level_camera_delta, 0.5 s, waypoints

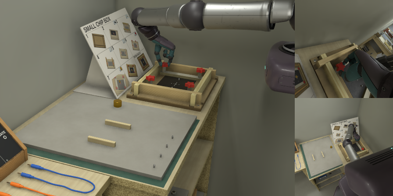R 98 557 1617, 1 100 0, 98 -1 19, 8, tips 17 31 124, 17 64 126, 6 45 62, -10 43 56, -22 42 51. Base. Camera 630, 2 41 91, 100 -4 0

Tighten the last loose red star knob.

R500500500500501500492t502518494i502477491r499500501l501500501 B500500500
